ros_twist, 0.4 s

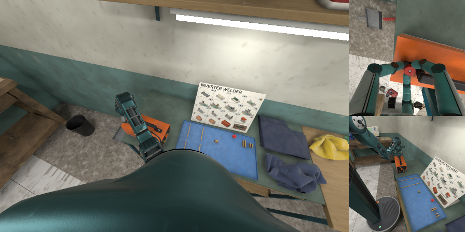R 440 379 147, 0 0 -100, -45 -89 0, 24, tips 0 -17 150, 18 10 151, -20 11 152. Base. Camera 97 12 804, 53 10 -84, 19 -98 0

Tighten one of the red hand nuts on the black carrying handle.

twist: {linear: {x: -0.020, y: 0.001, z: 0.000}, angular: {x: 0.00, y: -0.01, z: 1.69}}
gripper: {position: 0.034}
thumb: {thumb_x: 0.000, thumb_y: -0.008, thumb_z: 0.004}
index: {index_x: 0.015, index_y: 0.008, index_z: 0.008}
middle: {middle_x: -0.017, middle_y: 0.008, middle_z: 0.007}
cmd_vel: {linear: {x: 0.000, y: 0.000}, angular: {z: 0.000}}
